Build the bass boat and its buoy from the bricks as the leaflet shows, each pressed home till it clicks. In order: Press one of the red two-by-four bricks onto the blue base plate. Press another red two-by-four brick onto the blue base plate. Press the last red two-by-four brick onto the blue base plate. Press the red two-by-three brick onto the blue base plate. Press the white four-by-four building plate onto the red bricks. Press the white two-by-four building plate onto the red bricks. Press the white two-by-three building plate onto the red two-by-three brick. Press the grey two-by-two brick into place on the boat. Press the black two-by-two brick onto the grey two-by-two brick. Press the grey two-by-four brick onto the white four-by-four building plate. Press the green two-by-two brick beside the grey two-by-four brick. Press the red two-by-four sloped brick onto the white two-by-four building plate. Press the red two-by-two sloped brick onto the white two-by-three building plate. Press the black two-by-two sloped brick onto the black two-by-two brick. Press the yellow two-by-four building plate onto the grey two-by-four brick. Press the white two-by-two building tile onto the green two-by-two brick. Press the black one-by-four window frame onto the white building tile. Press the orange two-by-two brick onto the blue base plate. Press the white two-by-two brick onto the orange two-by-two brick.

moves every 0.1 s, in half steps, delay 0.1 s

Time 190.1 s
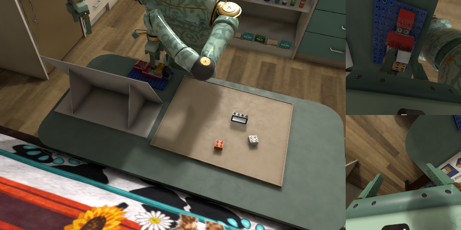C550 R406694545500600500564500423110e386660611 L487718517499600501536500593042e535680465

hold
hold
L501500501500500500460
L501500501500500500460
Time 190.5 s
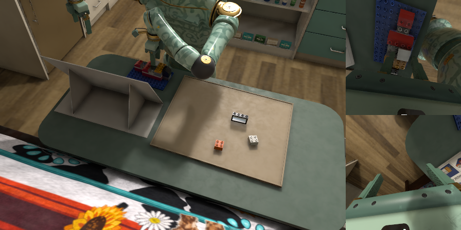C550 R406694545500600500564500423110e386660611 L488718516499600501536500593039e535680464

L500500500500500500476
hold
L501500501
L501508501
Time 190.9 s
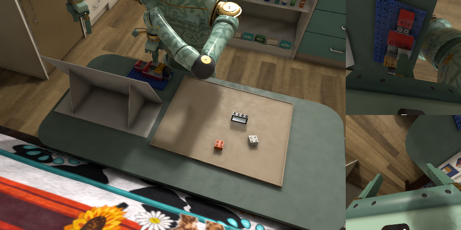C550 R406694545500600500564500423110e386660611 L488718516499600501536499593000e535681464

L501516501
L500520500
L501520501
L501522501
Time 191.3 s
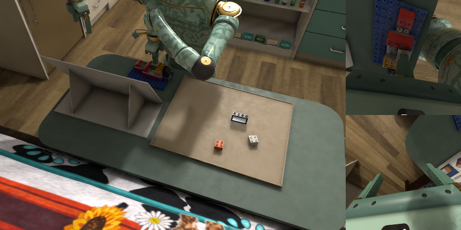C550 R406694546500600500564500423110e386660611 L488720516499600500536500593000e536682465

L501520501
L501514501
L501506501
L501494501
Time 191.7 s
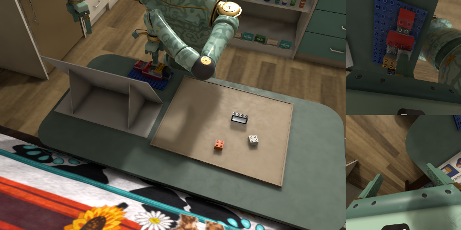C550 R406694545500600500564500423110e386660611 L488720516499600500536500593000e535682465

L501484501
L501484501
hold
hold
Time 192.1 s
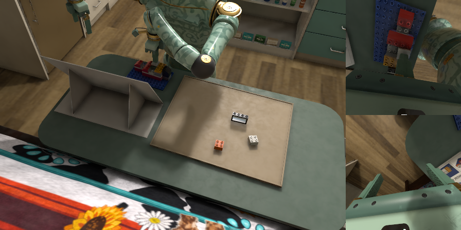C550 R406694545500600500564500423110e386660611 L488718517499600501536500593000e535680464

hold
L500504500e499512501
L499508501
L499510501
L501512501
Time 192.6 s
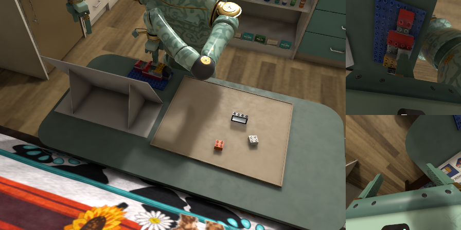C550 R406694545500600500564500423110e386660611 L487719516499600501536499593000e535682465

L501512501
L501514501
L501518501
L501522501
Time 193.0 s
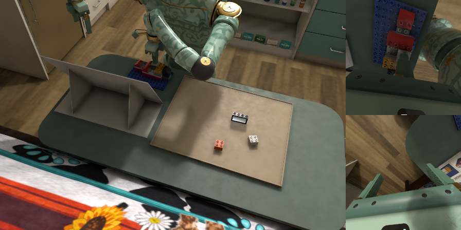C550 R406694546500600500564500423110e386660611 L487720517499600500536500593000e535683465

L501524501
L501522501
L501514501
L501504501
L501494501
L501484501
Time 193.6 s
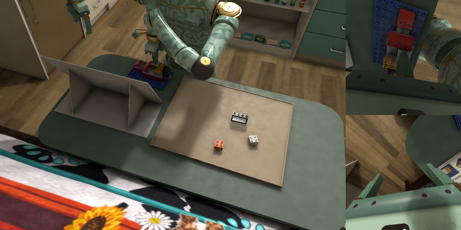C550 R406694545500600500564500423110e386660611 L487720517499600501536500593000e535682465

L501484501
hold
hold
hold
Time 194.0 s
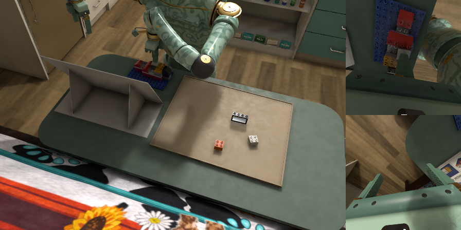C550 R406694545500600500564500423110e386660611 L487718517499600501536500593000e535680464

L501504501
L500508500
L500512500
L500512500
